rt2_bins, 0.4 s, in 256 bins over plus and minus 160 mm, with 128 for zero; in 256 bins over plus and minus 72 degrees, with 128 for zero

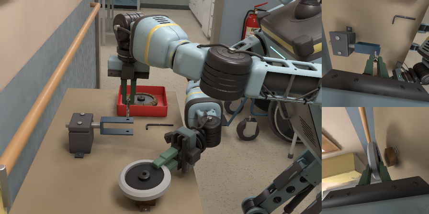R 523 260 69, 71 69 -14, -9 -11 -99, 24. L 603 52 159, 1 1 -100, -100 8 -1, 12. Base. Camera 588 984 580, -8 -90 -43, -100 6 6

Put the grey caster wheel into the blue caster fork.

0 110 85 135 131 124 106 254 128 128 128 128 128 128 255 128 128 128
